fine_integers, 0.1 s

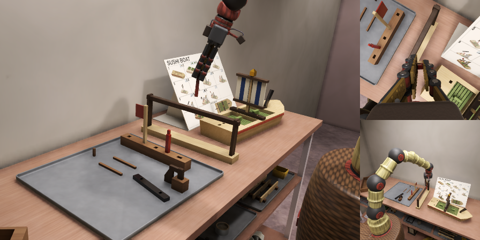R 647 -239 266, 30 13 -95, 39 -92 0, 11. Camera 133 919 562, 42 -84 -35, -88 -47 8
64739,-23944,26616,-29726,-6023,-4918,1056

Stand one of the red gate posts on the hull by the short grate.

63875,-27574,26119,-30448,-3448,-4904,0
